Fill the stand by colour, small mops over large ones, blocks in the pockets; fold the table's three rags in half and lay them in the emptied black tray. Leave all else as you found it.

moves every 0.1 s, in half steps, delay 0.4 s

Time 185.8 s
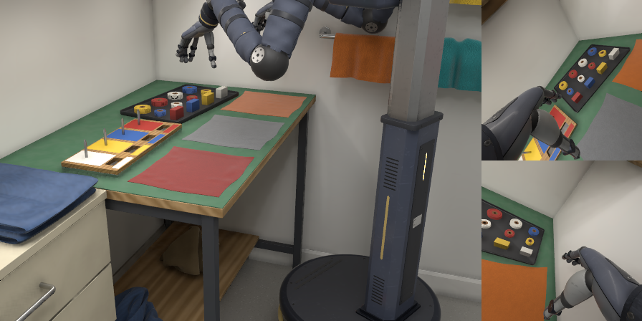C522 R521591770500600500429500571096t515488623i521606624m504606625r487607622l472604602e614572744 L470594678500600500571500429096t515512623i521394624m504394625r487393622l472396602e520576593

hold
B500500502
B500500507
B500500514
B500500521
L499500498 B500500527
B500500534
R498500499 L499500498 B500500540
B500500546
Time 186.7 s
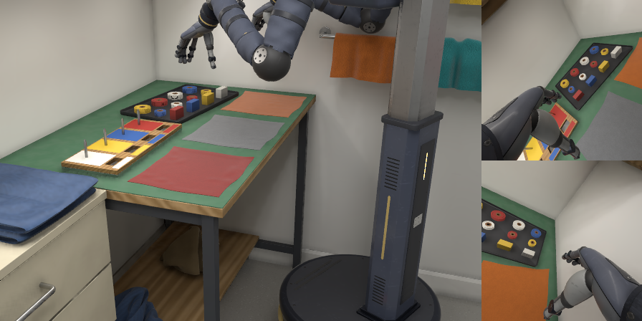C522 R518591768500600500427500569096t515488623i521606624m504606625r487607622l472604602e612572744 L470594674500600500573500431096t515512623i521394624m504394625r487393622l472396602e521576592

R499498498 B500500551
B500500557
L501500498 B500500562
R499500498 B500500566
B500500570
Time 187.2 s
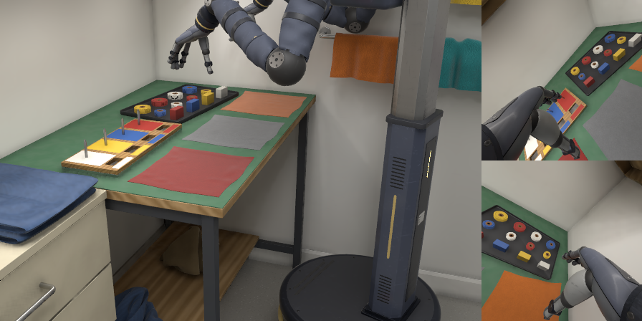C522 R501591754500600500418500557096t515488623i521606624m504606625r487607622l472604602e599572745 L467594654500600500582500443096t515512623i521394624m504394625r487393622l472396602e529576581

B500500573
B500500577
B500500579
B500500582
B500500583
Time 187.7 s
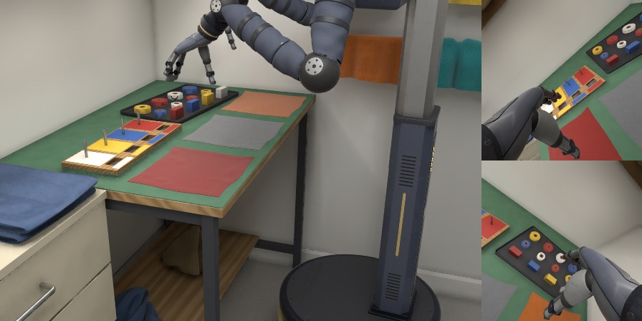C522 R478591726500600500407500536096t515488623i521606624m504606625r487607622l472604602e576572741 L470594621500600500594500465096t515512623i521394624m504394625r487393622l472396602e547576566

B500500584
B500500584
B500500585
B500500584
B500500583
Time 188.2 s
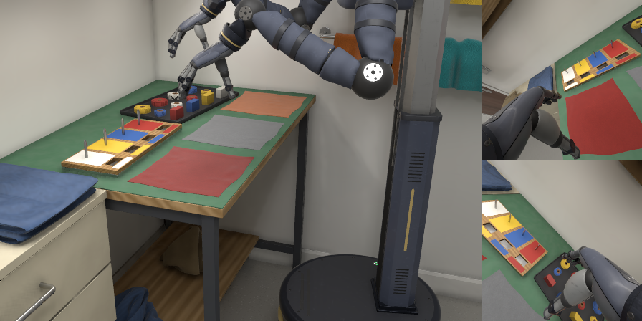C522 R459591680500600500400500503096t515488623i521606624m504606625r487607622l472604602e544572726 L486594579500600500600500498096t515512623i521394624m504394625r487393622l472396602e580576552

B500500581
B500500578
B500500575
B500500572
B500500568
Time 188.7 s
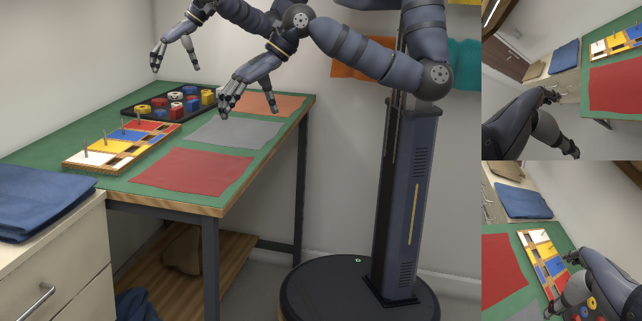C522 R456591639500600500403500474096t515488623i521606624m504606625r487607622l472604602e526572709 L510594549500600500597500526096t515512623i521394624m504394625r487393622l472396602e605576550

B500500564
B500500559
B500500554
B500500548
B500500543
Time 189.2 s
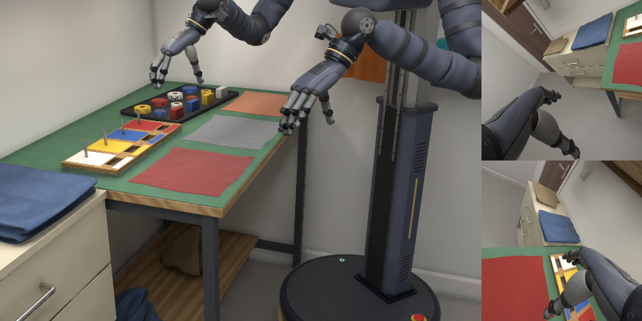C522 R464591600500600500414500449096t515488623i521606624m504606625r487607622l472604602e512572685 L541594528500600500586500551096t515512623i521394624m504394625r487393622l472396602e632576555

R499500502 B500500537
L498500501 B500500530
B500500523
B500500517
R499500502 L498498501 B500500511
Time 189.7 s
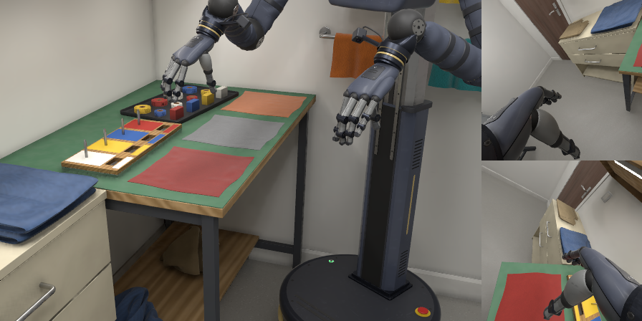C522 R476591573500600500426500433096t515488623i521606624m504606625r487607622l472604602e506572664 L566594518500600500574500567096t515512623i521394624m504394625r487393622l472396602e653576564

hold
hold
R499500502 B500500500
R496500516500504500500
R492498531500508500500
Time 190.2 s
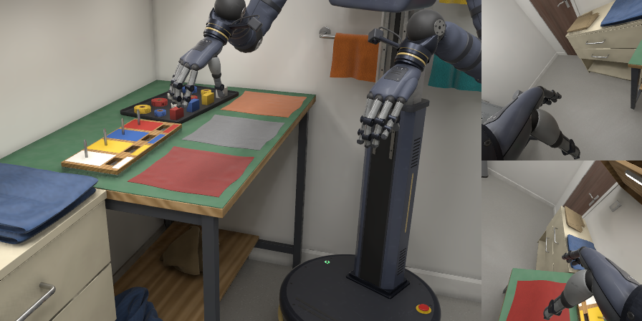C522 R481591567500600500430500429096t515488623i521606624m504606625r487607622l472604602e505572659 L573594516500600500570500572096t515512623i521394624m504394625r487393622l472396602e657576567

R486498552500512500500
R480498568500516500500
R475496582500520500500
R474496591500522500500
R474496592500522500500
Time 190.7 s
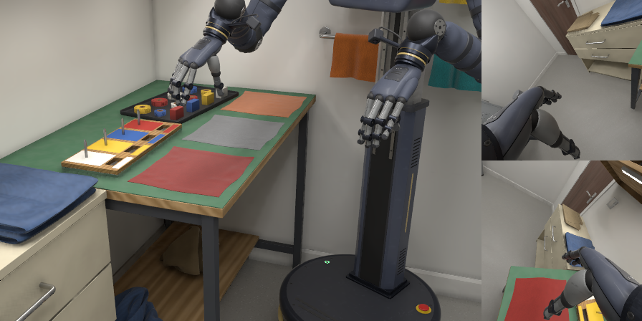C522 R479591571500600500427500431096t515488623i521606624m504606625r487607622l472604602e505572662 L573594516500600500570500572096t515512623i521394624m504394625r487393622l472396602e657576567

R474496592502522499500
R473496595502522499500
R473498595502524499500
R473498595500524500500e507486575
R473496595500522500500
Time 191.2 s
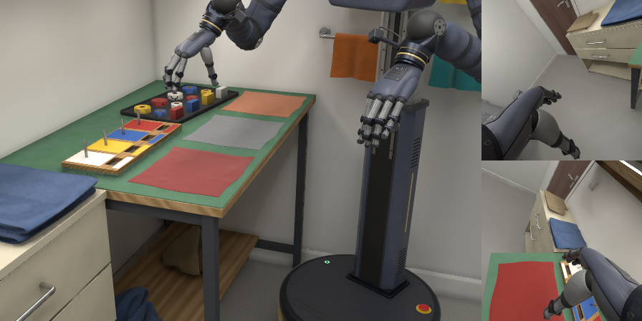C522 R473590595500600499415500447096t515488623i521606624m504606625r487607622l472604602e506574679 L573594517500600500570500572096t515512623i521394624m504394625r487393622l472396602e657576567

R473496595502522499500
R472496593502524499500
R472496593500524500500
R472496593500522500500
R473496595502522499500
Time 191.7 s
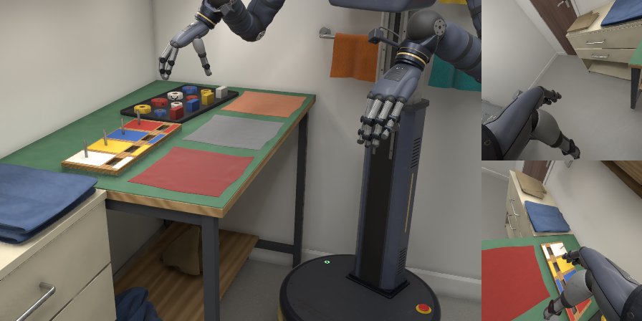C522 R465589621500600499406500466096t515488623i521606624m504606625r487607622l472604602e509571700 L573594517500600500570500572096t515512623i521394624m504394625r487393622l472396602e657576567

R473496595502524499500
R473496595502524501500
R474496592502522501500
R474498592500522500500
R474498591500522500500
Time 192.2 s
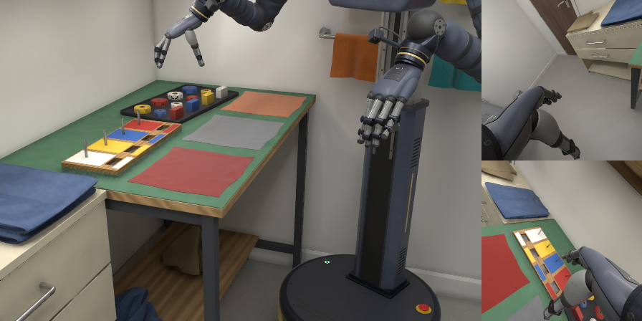C522 R458588647501600499401500488096t515488623i521606624m504606625r487607622l472604602e516566717 L573594517500600500570500572096t515512623i521394624m504394625r487393622l472396602e657576567

R477498579502520499500e526486526
R481496566502516499500e518488520
R486498547501512502500e514494513
R492500531501508502500e510498507
R496498516e503498503
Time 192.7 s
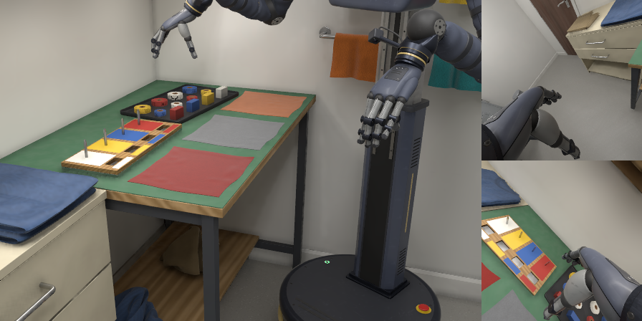C522 R451587673501600499401501510096t515488623i521606624m504606625r487607622l472604602e527562729 L573594517500600500570500572096t515512623i521394624m504394625r487393622l472396602e657575567

hold
hold
hold
R500504500 L500504500
R500514500e499514498 L500514500e501512502
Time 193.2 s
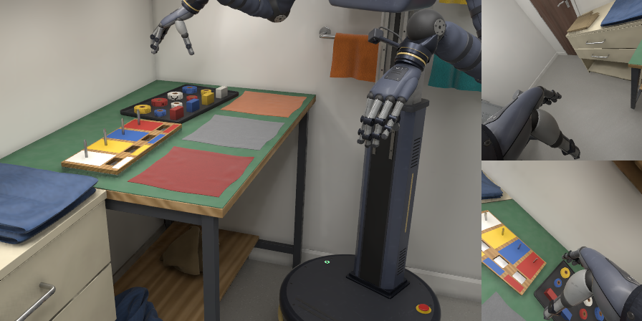C522 R448587681500600500401500516096t515488623i521606624m504606625r487607622l472604602e530561731 L573594517500600500570500572096t515512623i521394624m504394625r487393622l472396602e657576567

R500530500e498530499 L500530500e500530500
R500542500e498542499 L500542500e500542500
R500552500e501546498 L500552500e501544504
R500554500e503546497 L500554500e502544506
R502546499e499544498 L500546500e501542502
R502540499e499542498 L500540500e500542500
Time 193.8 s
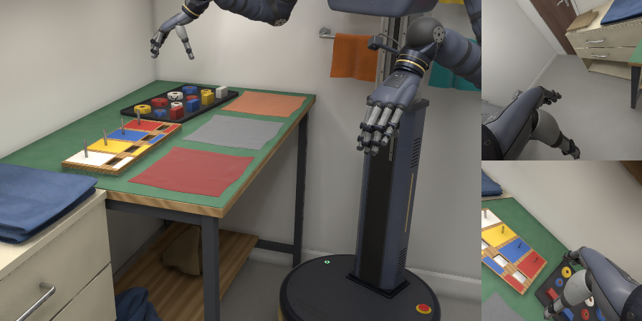C522 R448593681500600500401500516096t515488623i521606624m504606625r487607622l472604602e530566731 L573600516500600500570500572096t515512623i521394624m504394625r487393622l472396602e657581567

R500538500e498540501 L500538500e500540500
R500540500e498540501 L500540500e500540500
R500540500e498540501 L500540500e502540499
R500538500e498542499 L500538500e500540500
R500530500e494538500 L502530499e499540496
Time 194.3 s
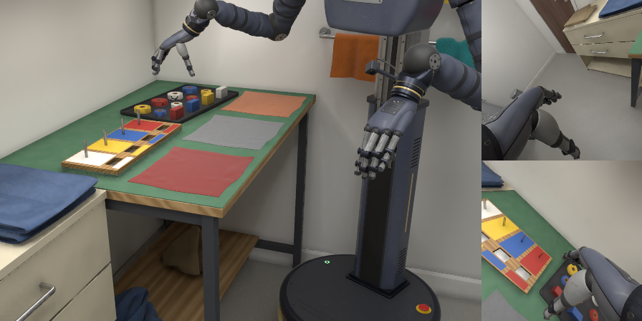C522 R449604681500600500401500516096t515488623i521606624m504606625r487607622l472604602e530576731 L573612516500600500570500572096t515512623i521394624m504394625r487393622l472396602e657591568

R500516500e494526502 L500516500e498528494
hold
R500500500 L500500500
hold
hold
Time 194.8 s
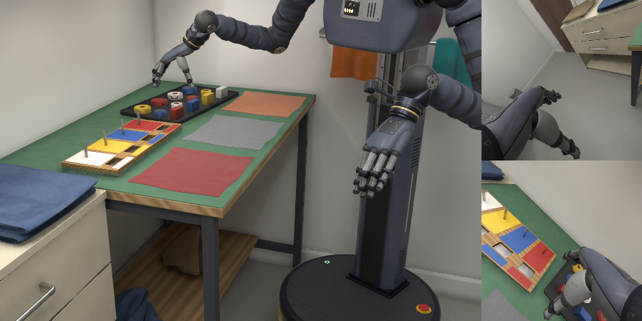C522 R448614681500600500401500517096t515488623i521606624m504606625r487607622l472604602e529588731 L573621516500600500570500572096t515512623i521394624m504394625r487393622l472396602e657603567

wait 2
Ri501500500r500489501l500498501
Ri502500500m501500500r500458494l502476507
Ri502500500m502500500r502437467l506446496
Rm502500500r503451448l507440468
Rl505463455
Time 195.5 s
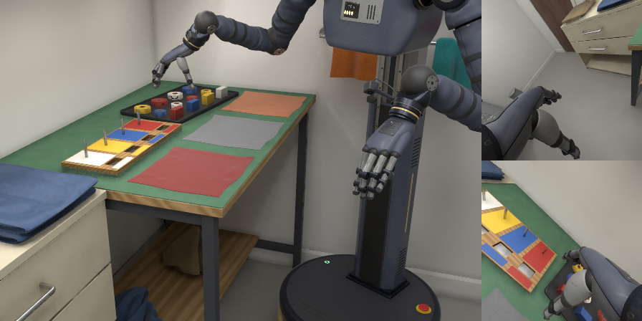C522 R448614681500600500401500516096t515488623i521606624m504606625r487607622l472604602e530588731 L573621516500600500570500572096t515512623i521394624m504394625r487393622l472396602e657603567

Rl501490466
Rl500500486
Rt500501500i500499500m500499500r500500495l500501494
R494500508500498500500
R485502519500494500500i501498501
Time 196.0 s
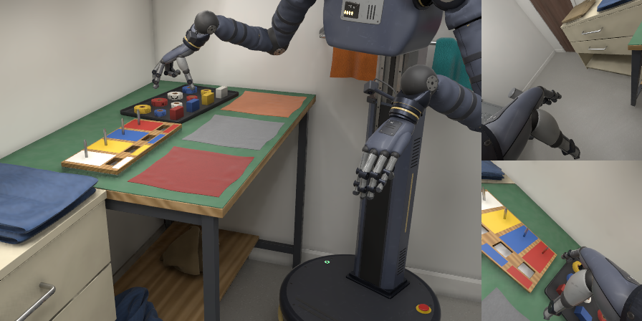C522 R448614681500600500401500516096t515488623i523606624m506606625r490540572l479538570e530588731 L573621516500600500570500572096t515512623i521394624m504394625r487393622l472396602e657603567

R472504535500490500500t500503501i501498501m500497500
R459504547500484500500t500503501i500497501m500499500
R448506560500480500500t500505501i500495500m500495500
R442506568500476500500t500506501i500499500m500498500
R440506573500476500500t500518503i500494502m500492501r500501498l500500498
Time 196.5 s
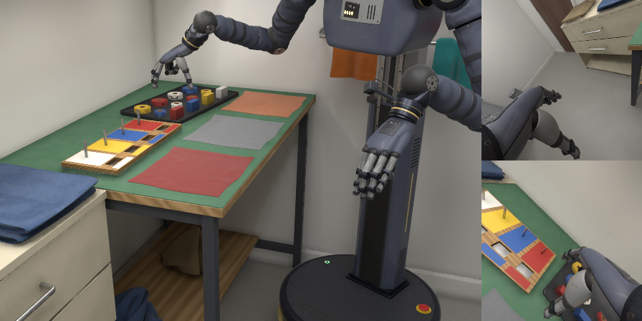C522 R447614683500600500401500514096t515489623i523605625m506606625r490540566l479539560e530587732 L573621516500600500570500572096t515512623i521394624m504394625r487393622l472396602e657603567

R436506576500476500500t500505500i500495500m500495500r500501500l501500500
R436508576500474500500i500496500m500496500
R438508574501474502500i500495498m500496499r500500501l500500501
R442512568501476502500t500501499i500499499m500495500
R450522560501478502500t500503500i500497500m500495500
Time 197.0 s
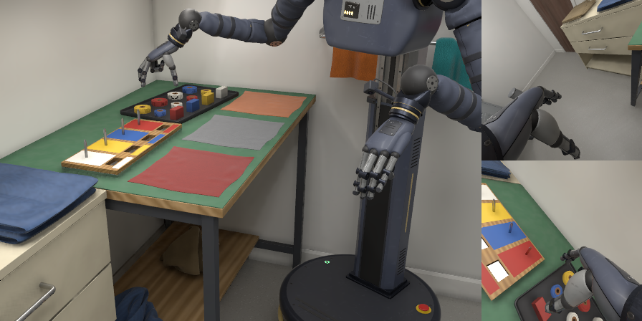C522 R431616702501600500400501493080t515502626i524598627m506598626r490540565l478539559e526579738 L573621516500600500570500572096t515512623i521394624m504394625r487393622l472396602e657603567

R464536543501484502500i500499500m500499500
R482552524t500511500i500493500m500494499r500500498l500500499
R492550508t500502500i500498500m500498500r500499500l501500500
R499540502t500509500i500496500m500494500r500500499l500500499
R502522499t500496500i500501500m500501501r500500501l500500501
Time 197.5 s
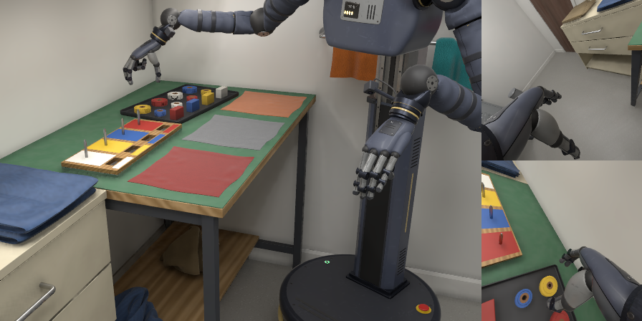C522 R417620719501600500404501472075t515502624i524592625m506592625r490541566l479539560e518573739 L573621516500600500570500572096t515512623i521394624m504394625r487393622l472396602e657603567

hold
R500500500
R500500500
Rl500500499
R500508500
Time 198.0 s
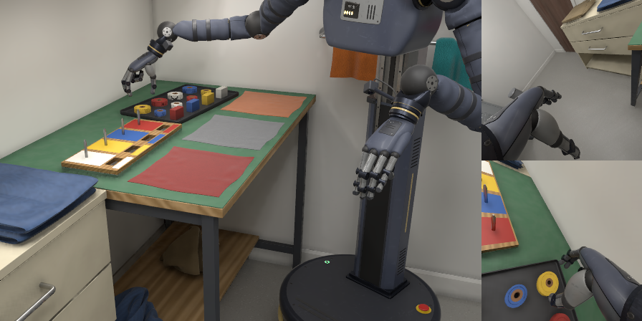C522 R415631722500600500405500469064t515508625i524588626m506588626r490540566l478539560e516576736 L573621516500600500570500572096t515512623i521394624m504394625r487393622l472396602e657603567

R501520502e498500499
R501530502
R499534502
R498538501
R500538500
R502534499
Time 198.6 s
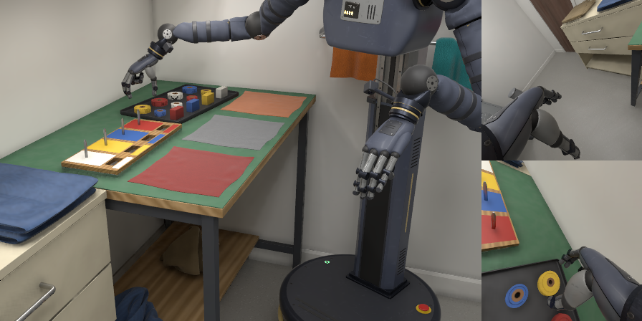C522 R415633722500600500405500470069t515505625i524588626m506589626r490540566l478539559e515576735 L573621516500600500570500572096t515512623i521394624m504394625r487393622l472396602e657603567

R502528499
R500516500
hold
R500500500
R500500500t500504500i500496500m500495500
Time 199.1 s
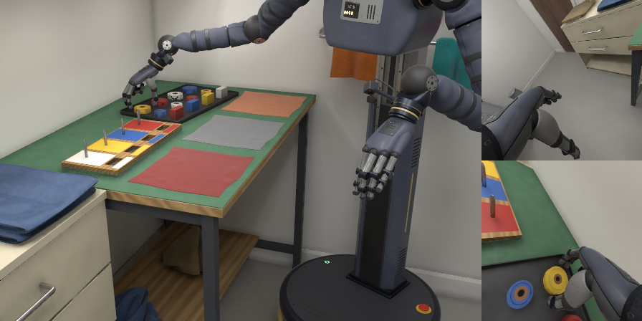C522 R414643722500600500405500470069t515505625i524588626m506589626r490540566l478539559e514579732 L573621516500600500570500572096t515512623i521394624m504394625r487393622l472396602e657603567

hold
Ri500496500m500495500
Rt500503500i500495500m500495500
Rt500503500m500495500
Rt500503500i500495500m500494500
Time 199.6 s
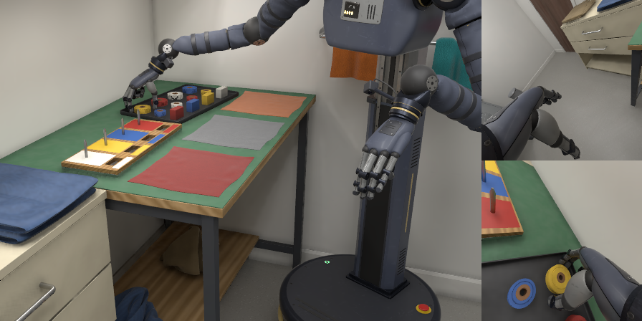C522 R415645722500600500405500470065t515506625i524586626m506586626r490540566l478539559e514580731 L573621516500600500570500572096t515512623i521394624m504394625r487393622l472396602e657603567

Rt500504500i500495500m500494500
Rt500499500i500495500m500499500
Ri500499500m500498499
Rt500509499i500497499m500495498r500500499l501500499
Rt501519498i499494499m500491498r500500497l501500497
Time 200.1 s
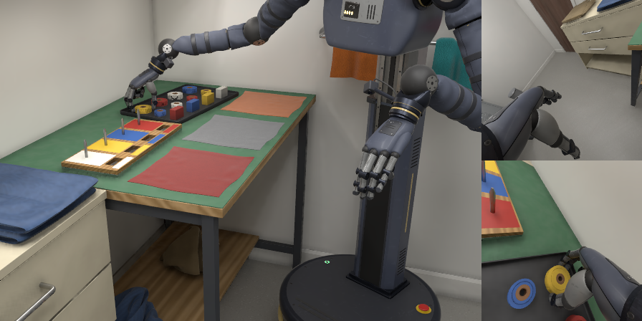C522 R414645722500600500405500470053t515510625i524579626m506578626r490540566l478539559e514580731 L573621516500600500570500572096t515512623i521394624m504394625r487393622l472396602e657603567

Rt501524497i499491499m500490498
Rt501522497m500489497r500500497l501500497
Rt501523496i499488498m500487496r500500497
Rl500501498
Rm500487497r500500497l500500498
hold
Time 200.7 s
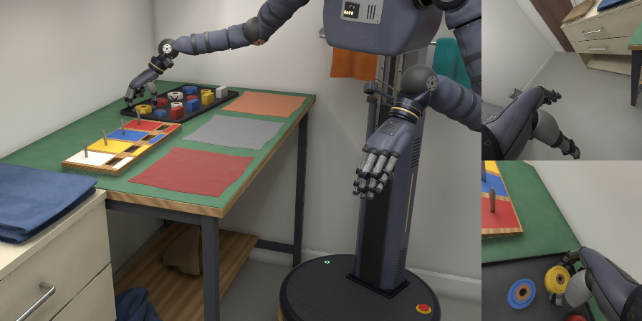C522 R414645722500600500405500470050t515512624i524578625m506577625r490540563l479539557e514580731 L573621516500600500570500572096t515512623i521394624m504394625r487393622l472396602e657603567

R500496500r500500497l500501498
R500482500
R500462500
R500442500r499501499l500501499
R501424498
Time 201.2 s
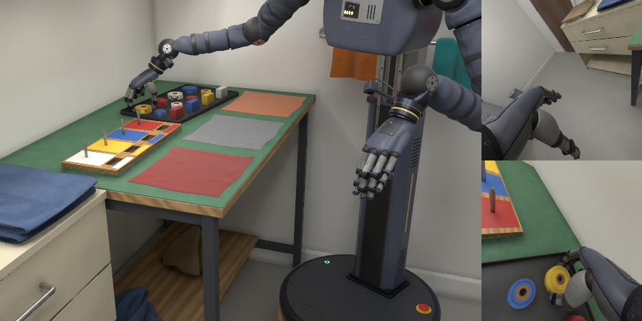C522 R414645722500600500405500470050t515512624i524577625m506577625r491540559l479539554e514580731 L573621516500600500570500572096t515512623i521394624m504394625r487393622l472396602e657603567

R501412487
R496412472r500501499l500501499
R493430446499502498500
R492454419499504498500
R491478403r500502499
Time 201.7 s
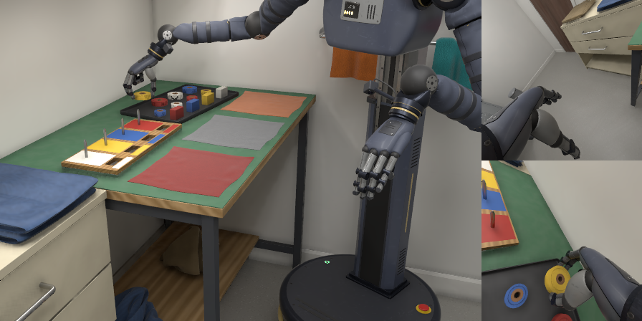C522 R414630722500600500405500470050t515512624i524577625m506577625r490541557l478541552e515576735 L573621516500600500570500572096t515512623i521394624m504394625r487393622l472396602e657603567

R492494398500502500500
R490500399500504500500e463494479
R490500399
R490498397498502501500
R492500396498504501500
